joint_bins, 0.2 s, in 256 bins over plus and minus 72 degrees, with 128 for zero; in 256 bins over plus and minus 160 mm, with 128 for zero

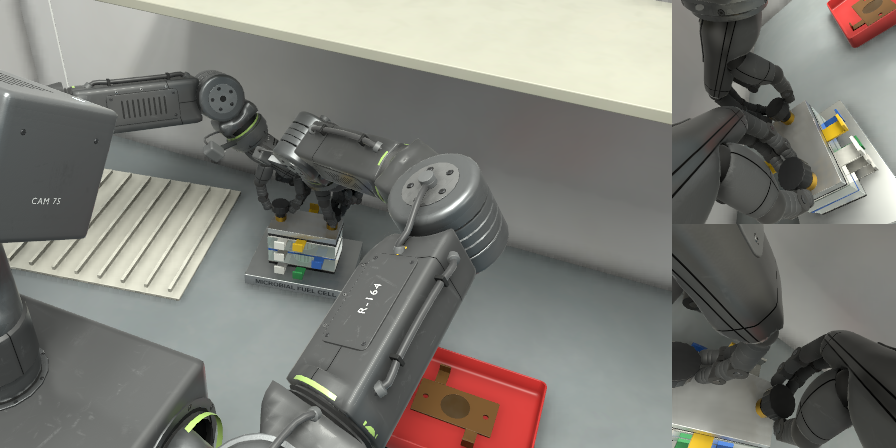R joints 112 15 -119 82 77 -62 82, 629 -44 921, -1 0 -100, 99 -15 -1, 21, tips 1 24 102, 20 57 106, 5 56 104, -8 33 48, -18 33 44. L joints 98 24 -100 68 118 -55 -33, 618 39 922, 0 2 -100, -35 94 2, 26, tips 16 -18 105, 20 -58 106, 6 -56 105, -8 -34 48, -18 -34 44. Torso joints 617. Base. Camera -170 -349 1575, 74 27 -62, 38 -92 4

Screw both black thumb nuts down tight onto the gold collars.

121 137 137 126 141 143 76 89 133 124 129 128 129 128 128 132 129 128 128 130 128 127 130 142 126 109 143 102 141 194 89 128 128 128 129 127 128 128 128 128 128 128 128 128 128 128 128 128 128 128
